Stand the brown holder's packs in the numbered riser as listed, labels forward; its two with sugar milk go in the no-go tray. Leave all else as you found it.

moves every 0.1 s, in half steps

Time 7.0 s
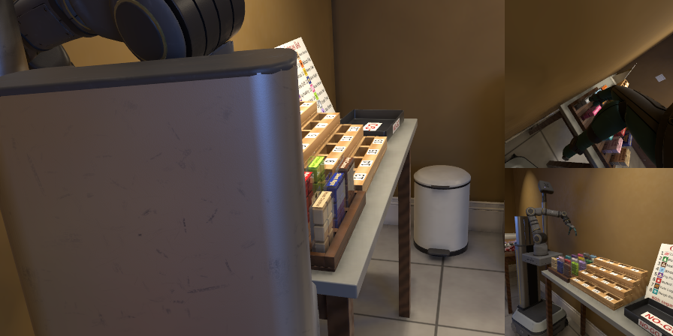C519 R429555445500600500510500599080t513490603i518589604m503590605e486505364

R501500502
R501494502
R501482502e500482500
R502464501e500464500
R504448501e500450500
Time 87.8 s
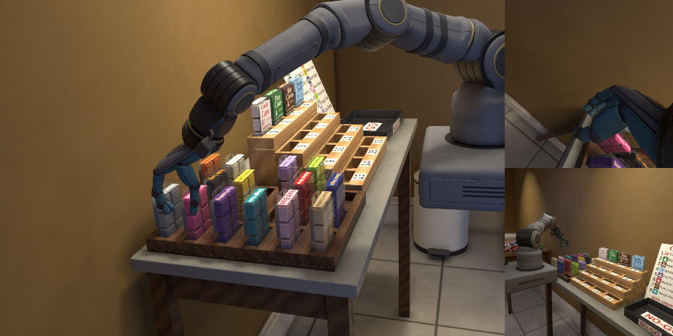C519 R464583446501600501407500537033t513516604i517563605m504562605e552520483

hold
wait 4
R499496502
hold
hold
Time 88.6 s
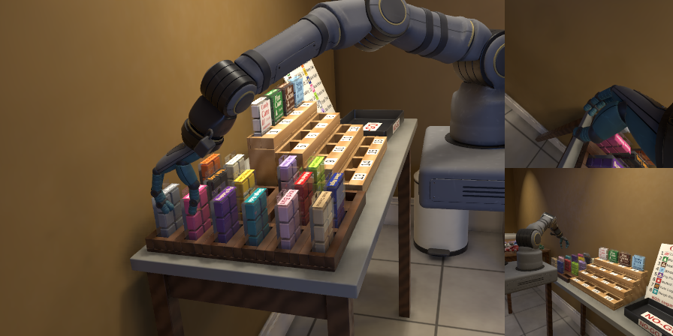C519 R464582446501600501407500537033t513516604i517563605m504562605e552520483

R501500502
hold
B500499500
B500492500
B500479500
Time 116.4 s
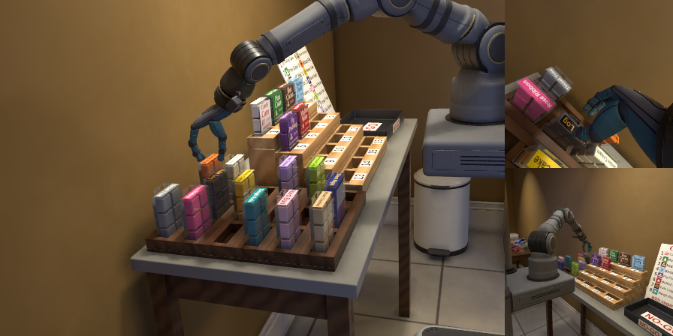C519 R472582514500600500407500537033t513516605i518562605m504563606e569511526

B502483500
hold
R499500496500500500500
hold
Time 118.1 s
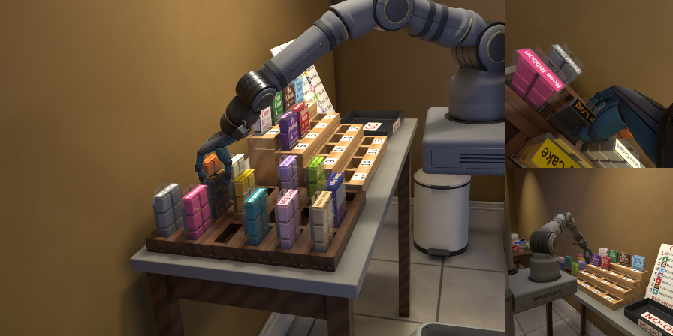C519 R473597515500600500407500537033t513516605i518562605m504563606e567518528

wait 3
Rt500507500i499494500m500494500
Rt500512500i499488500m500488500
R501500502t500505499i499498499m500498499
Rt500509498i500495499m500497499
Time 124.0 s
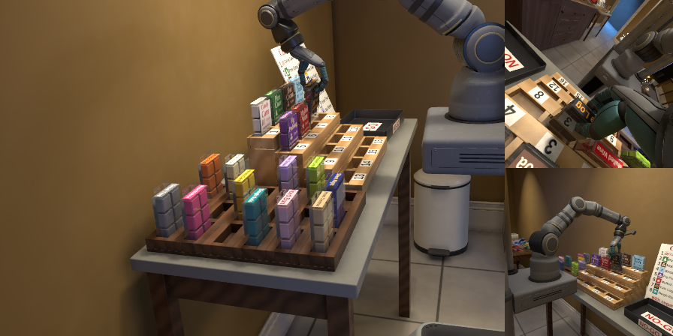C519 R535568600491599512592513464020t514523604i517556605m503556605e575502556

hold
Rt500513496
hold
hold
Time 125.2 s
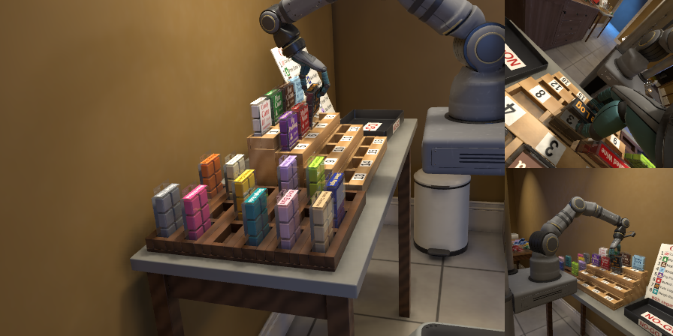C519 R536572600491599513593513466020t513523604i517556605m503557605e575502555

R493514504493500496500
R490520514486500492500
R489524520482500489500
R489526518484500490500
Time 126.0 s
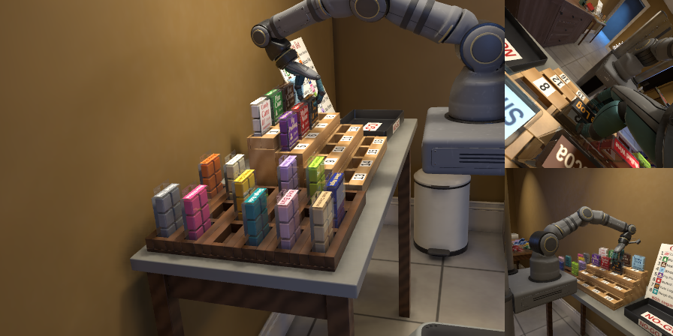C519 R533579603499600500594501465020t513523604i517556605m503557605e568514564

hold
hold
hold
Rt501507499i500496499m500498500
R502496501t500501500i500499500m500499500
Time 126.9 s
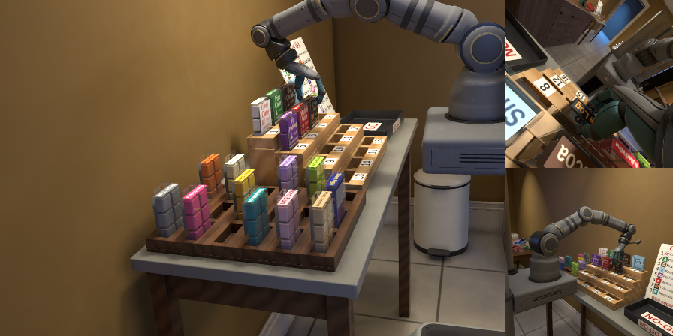C519 R533578603499600500594501465025t513521605i517558605m503559605e569514564

R499474502t500496500i500504500m500503500
R499452502498498499500t500496500i500503500
R499428502500488500500m500502500
R501418498500476500500
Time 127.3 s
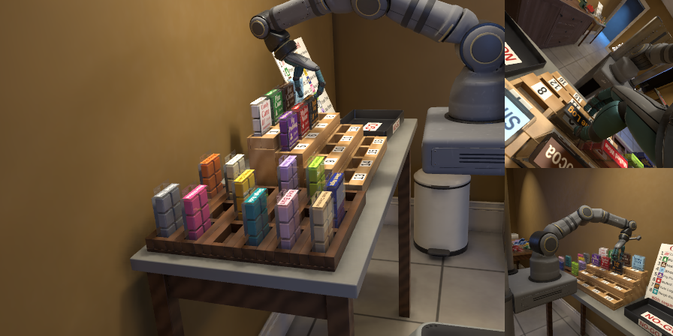C519 R533571603499600500594501467032t513517605i517562605m503562605e570512564

R503428482501462498500
R504446462499452498500
R507468436499444498500
R508484415500438500500
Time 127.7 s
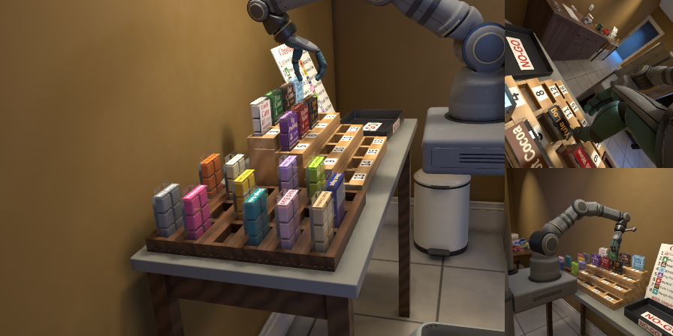C519 R533560597499600499600501494033t513517605i517562605m503562605e573503556

R509494403500438500500
R508500399500438500500
R508504401500440500500
R504508400500440500500
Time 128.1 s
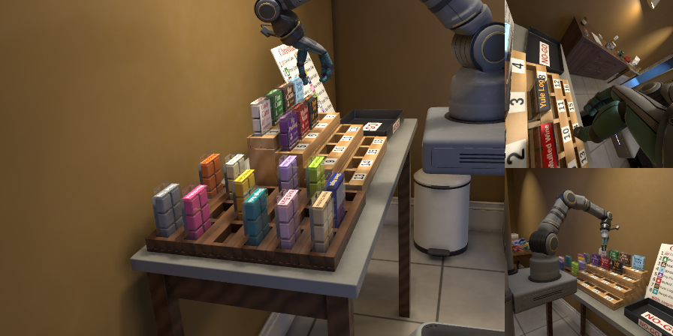C519 R535560579499600499594501533033t513517605i517562605m503562605e583493544

R500510401500438500500
R491512400501438498500
R485512403498438499500
R480514404498438499500
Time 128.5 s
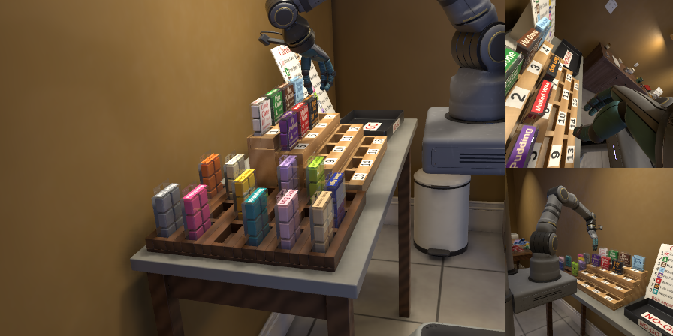C519 R534562561500600500575500567033t513517605i517562605m503562605e590489537

R475516406498438499500
R471518407500438500500
R466520410500438500500
R464522412500436500500
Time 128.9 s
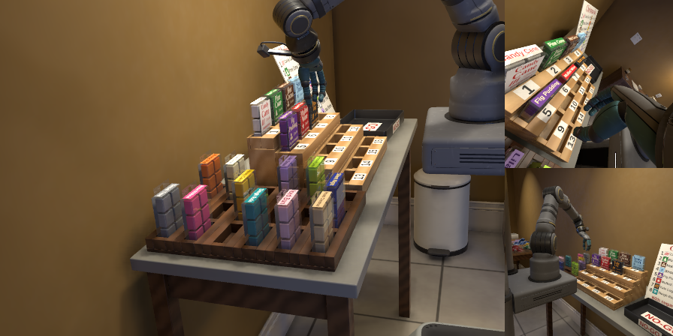C519 R529565544501600499543500590033t513517605i517562605m503562605e592489532

R461522413500436500500
R459522414499436502500
R456522416499438502500
R454522417498438501500
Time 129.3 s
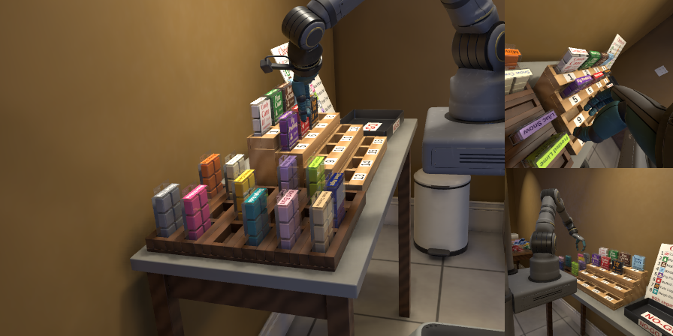C519 R522569527501600500504500600033t513517605i517562605m503562605e591491526

R453522419498438499500
R451524419498436499500e484520483
R451524419500436500500
R449524420499438502500
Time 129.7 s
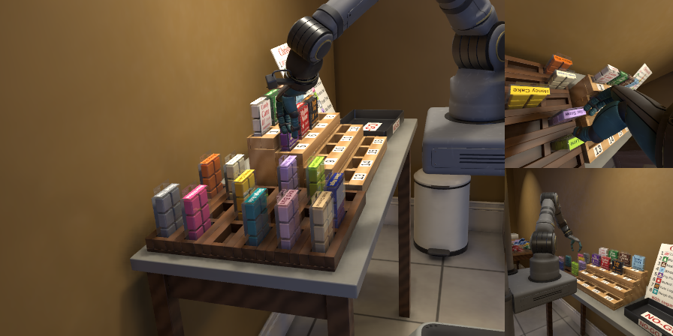C519 R513574512501600500465500594033t513517605i517562605m503562605e588495522

R449524420499438502500
R449524420498438501500
R449524420498436501500
R451524421498438501500
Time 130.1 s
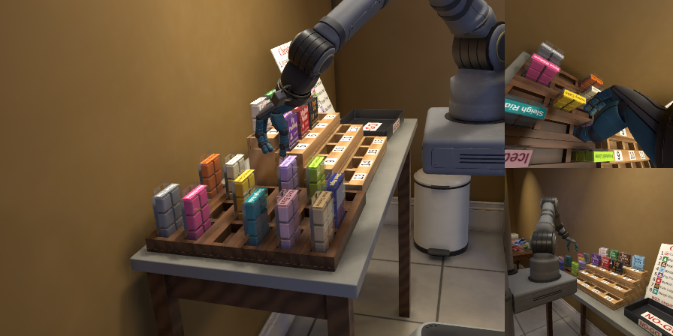C519 R504578497501600500432501573033t513517605i517562605m503562605e584500519

R452524423498440501500
R454522430498444501500
R461516444499454502500
R472512459499466502500
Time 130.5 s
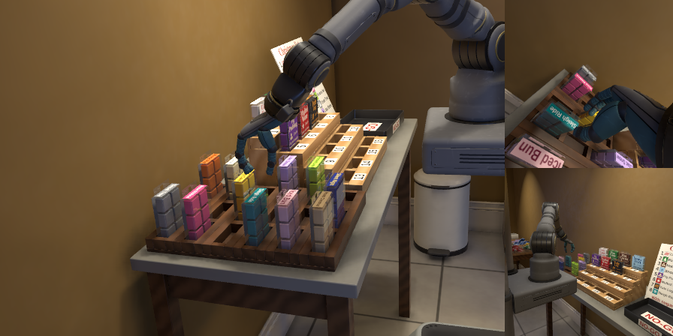C519 R496583483501600500411501545033t513517605i517562605m503562605e580506517

R483506477499480502500
hold
R498498499498498499500
R499498502
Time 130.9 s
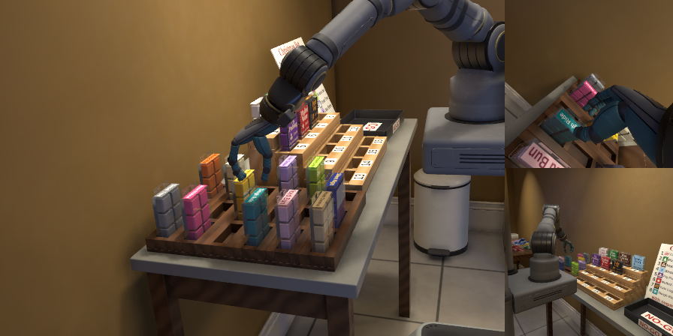C519 R494583480500600500407500537033t513517605i517562605m503562605e579508516

hold
R499502504
R499516504
R499534504
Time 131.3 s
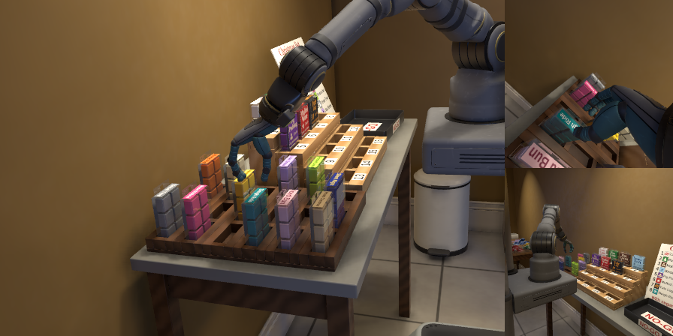C519 R493584480500600500407501537033t513517605i517562605m503562605e578509516

R499550504
R499556502
R499552502
R499542502
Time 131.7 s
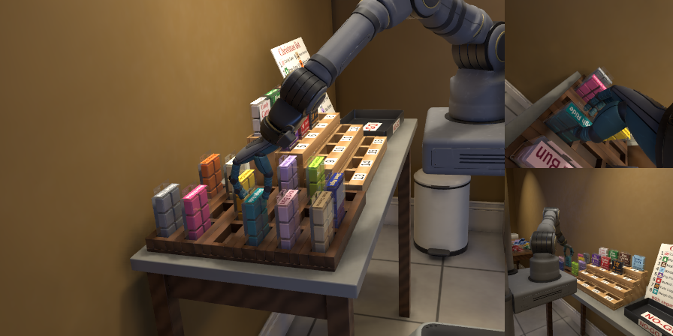C519 R493594480501600500407501537033t513517605i517562605m503562605e577513514

R499526502
hold
hold
hold
Rt500504500i500497500m500497500
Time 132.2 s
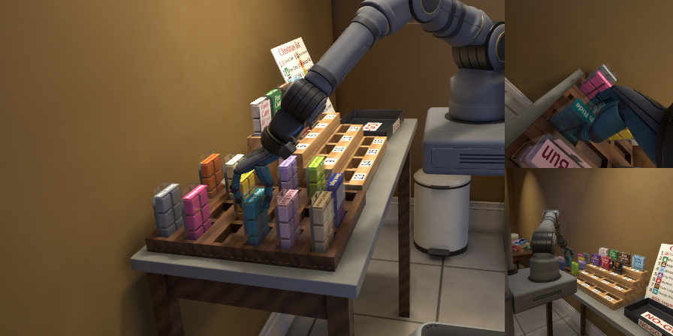C519 R493597480501600500407501537033t513517605i517562605m503562605e576514514

Rt500509500i500492500m500491500
Rt500507500m500493500
Rt500506499i500497499m500498499
Rt501510497i500496498m500499498
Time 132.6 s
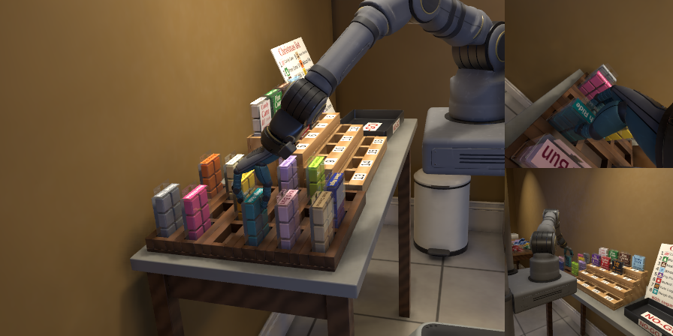C519 R493597480501600500407501537022t513522605i518557605m503557605e576514514

Rt501515496i500493498m500497499
R501494502t501513496m500496499
R501474502i500491498
R501450502499502502500m501495499
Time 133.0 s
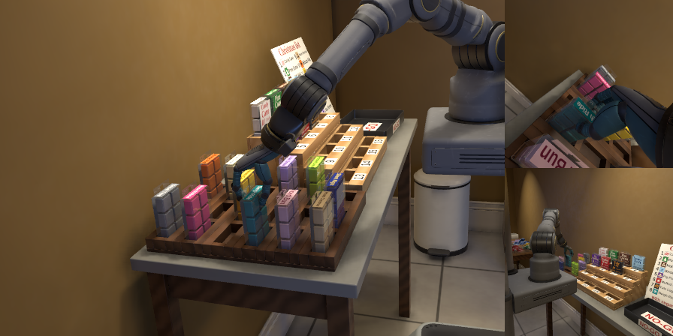C519 R493595480500600500407500537020t513524604i518557605m503558605e576514514

R501424502499514502500m501495498
R503406503498528499500
R507400512499540498500
R511402528497548497500
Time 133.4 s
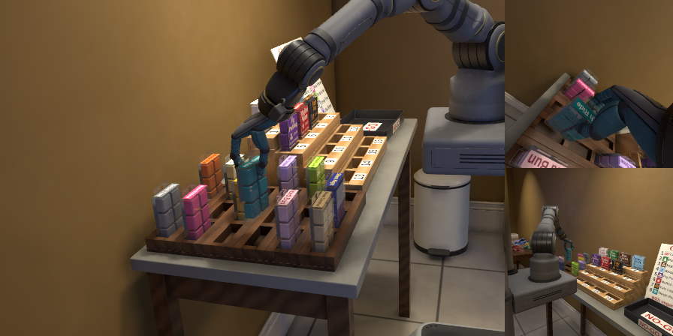C519 R494579481500600499415501553020t513524604i518556605m504557605e579509515

R520412549496552499500
R526422565498554499500
R533432579498552499500
R535438586498552499500
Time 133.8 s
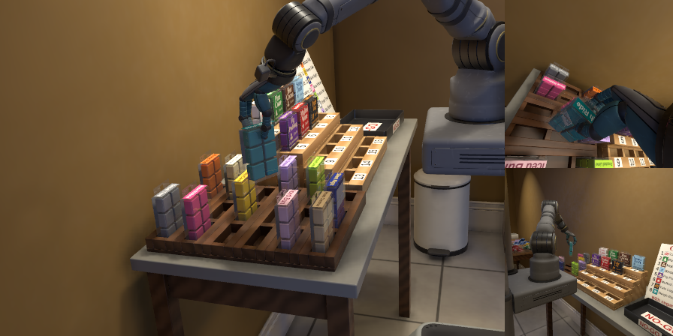C519 R499565493500600496437503577020t513524604i518556605m504557605e582503517

R538444591498552499500
R537448593498552499500
R539450595496552499500
R538452597496550499500
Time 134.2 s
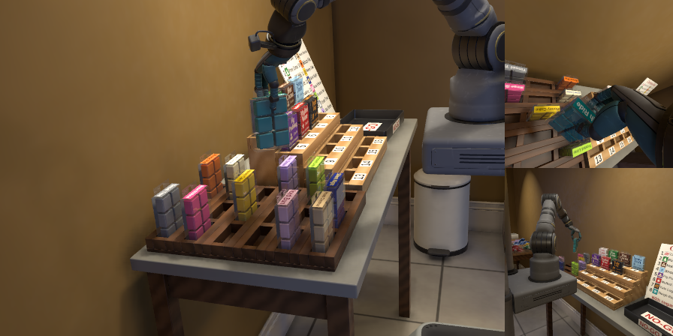C519 R505556509498600494465505593020t513524604i518556605m504557605e587496523

R540454600498550499500
R540456600498550499500
R540460600498550499500
R537462601498550499500
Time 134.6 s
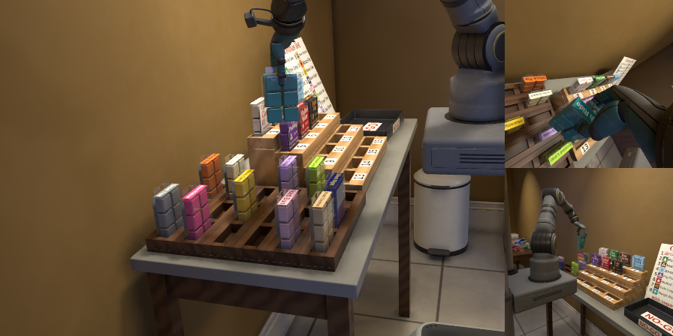C519 R512548526496600493495506600020t513524604i518556605m504557605e591490529

R537464603498550499500
R539466603498548501500
R539468603498548501500
R538470605499548502500
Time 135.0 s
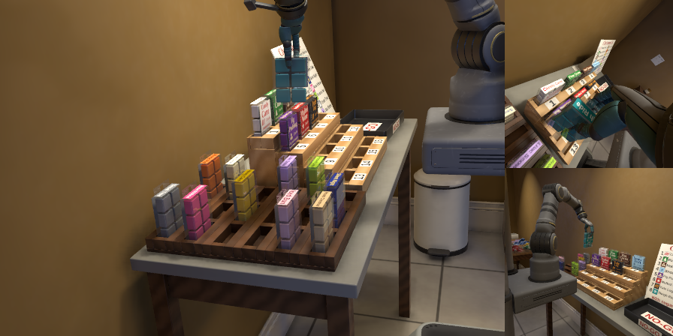C519 R519542545493600493525508596020t513524604i518556605m504557605e595486535

R536472605499548502500
R536474607499548502500
R536476607498548501500t502512497
R536478605498546501500
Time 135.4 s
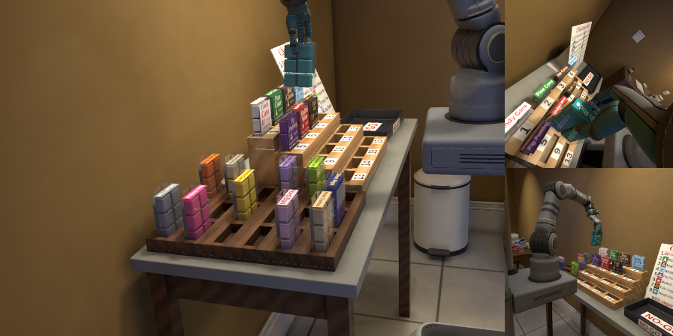C519 R525537564490599495553510584020t513524604i518556605m504557605e597485540

R536480607499546502500
R536482607499546502500
R535484609499546502500
R535486609499548502500
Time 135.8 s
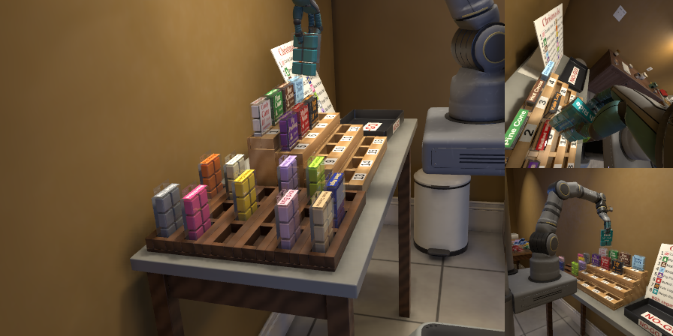C519 R532534584487599497575511565020t513524604i518556605m504557605e596485545

R536490607499548502500
R534492606501548502500
R532498604501550502500
R533506602501552502500
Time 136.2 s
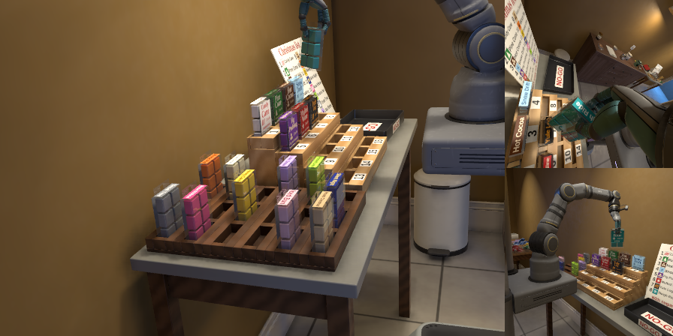C519 R538533603486599502591512539020t513524604i518556605m504557605e591488551

R531518599501554502500
R531528593501556502500
R526548581501556502500
R520566565501556502500
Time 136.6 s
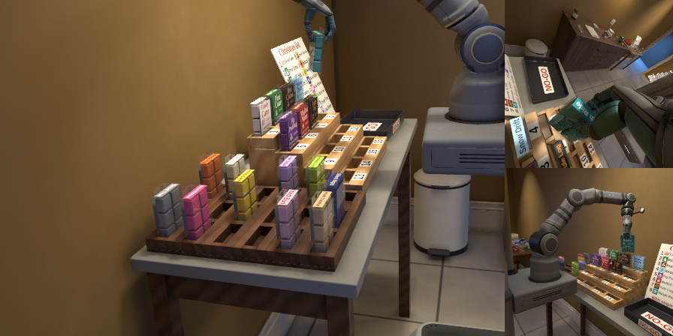C519 R543540619486599507599514505020t513524604i518556605m504557605e583494560

R512588540502552501500
R505602520502548501500
R501606504502544501500
R500602500500538500500
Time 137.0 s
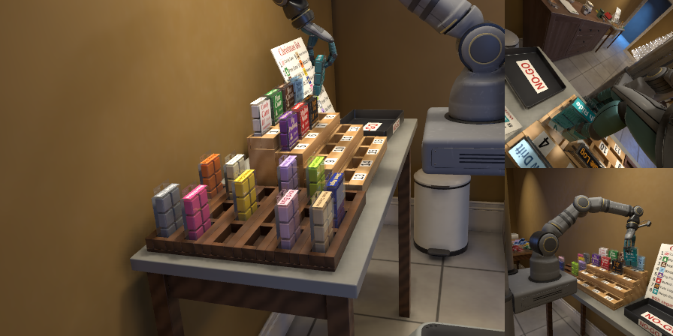C519 R544558623489599512596514475020t514524604i518556605m504557605e578501565

R501584498499528502500
R500564500499518502500
R500534500500510500500
hold
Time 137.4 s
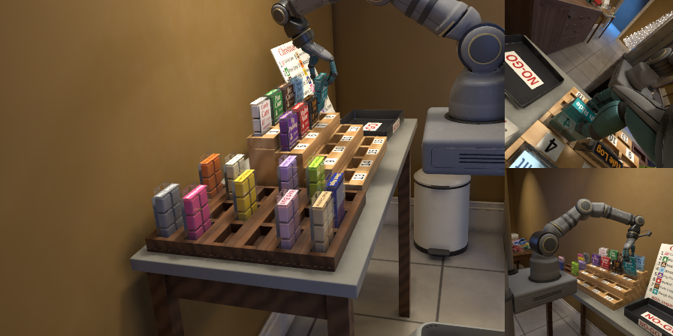C519 R544569623490599513592514464020t514524604i518556605m504557605e575505567

hold
hold
R499508502501500498500
R498518501501500496500
R501518498
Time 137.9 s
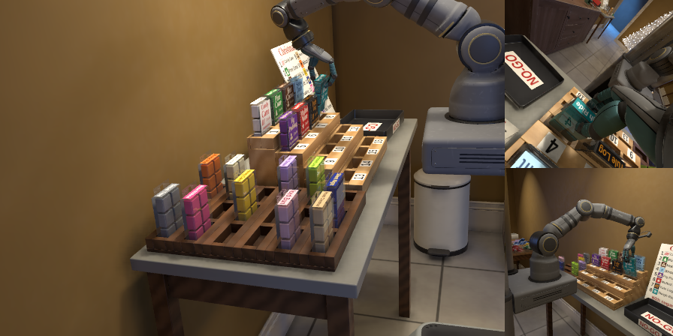C519 R544570623491599513592513464020t514524604i518556605m504557605e574507567

R503512495
R503506495
R499506498498500499500
R493512504493500496500
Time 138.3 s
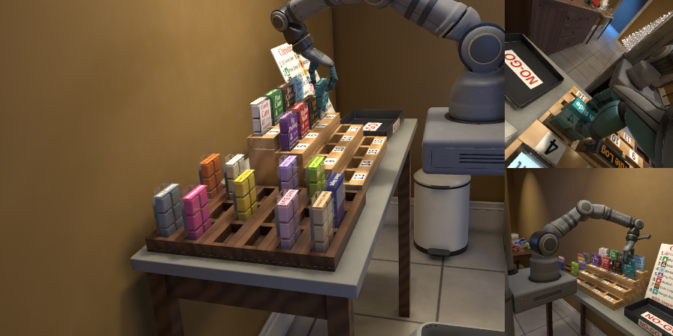C519 R544572622492599513593512464020t514524604i518556605m504557605e574507567

R488520513488500491500
R489524520484500490500
R489526518482500489500
R494524513486500492500
